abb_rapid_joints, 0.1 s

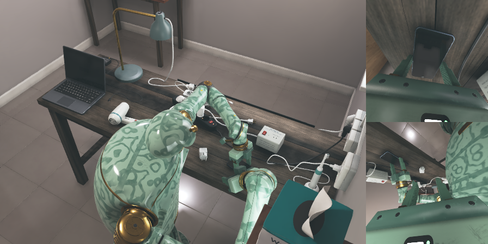R joints 87 9 -51 104 147 -113 3, 353 73 1057, -47 53 -71, -75 -66 -1, 44. L joints 37 80 -34 140 97 -92 53, 389 302 843, 23 -12 -97, 50 87 1, 70. Torso joints 226. Base. Camera 391 -658 2029, -20 69 -70, 96 27 -2
T_ROB_R: MoveAbsJ [86.6,8.6,-51.4,104.0,147.0,-113.0,2.8], vmax, fine, tool0;
T_ROB_R: g_MoveTo 44.3;
T_ROB_L: MoveAbsJ [37.1,80.1,-34.4,140.0,97.0,-92.2,52.9], vmax, fine, tool0;
T_ROB_L: g_MoveTo 69.6;
Set_torso [225.7];
Set_base [0.0,0.0,0.0];

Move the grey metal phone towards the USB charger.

T_ROB_L: MoveAbsJ [36.7,79.5,-34.7,139.2,96.8,-92.0,51.8], vmax, fine, tool0;
T_ROB_L: g_MoveTo 63.7;
Set_base [0.1,-0.1,0.0];
